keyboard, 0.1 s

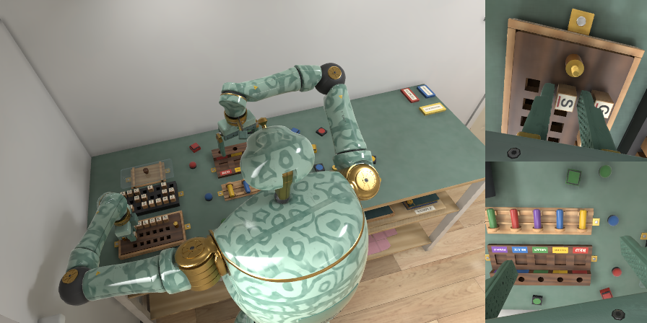R -64 820 742, 0 100 0, -89 0 -46, 110. L -480 1094 568, -1 100 0, -23 0 97, 26. Base. Camera 1140, -5 77 63, 100 6 0

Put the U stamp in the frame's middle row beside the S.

L> r3 z7
